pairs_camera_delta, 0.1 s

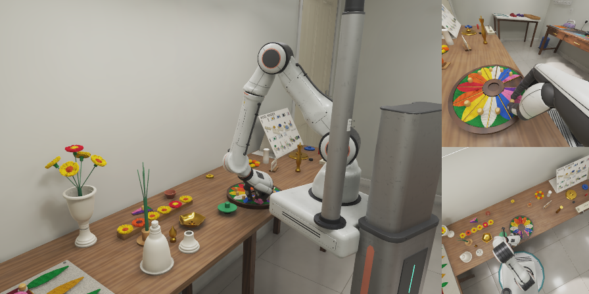R 152 223 1483, -12 73 68, 97 -5 23, 2, tips 22 48 177, 23 80 179, 9 63 92, -14 60 83, -31 58 75. Base. Camera 681, 1 -96 -29

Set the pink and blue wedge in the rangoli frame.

position x=+0 y=+5 z=+2 rotation rx=-0.1 ry=-0.1 rz=+0.1 grip=-2 thumb thumb_x=+1 thumb_y=+6 thumb_z=-2 index index_x=+1 index_y=-6 index_z=-2 middle middle_x=+0 middle_y=+0 middle_z=+1 ring ring_x=+0 ring_y=+0 ring_z=-1 little little_x=+0 little_y=+0 little_z=+0 | base forward=+0 left=+0 turn_left=+0.0
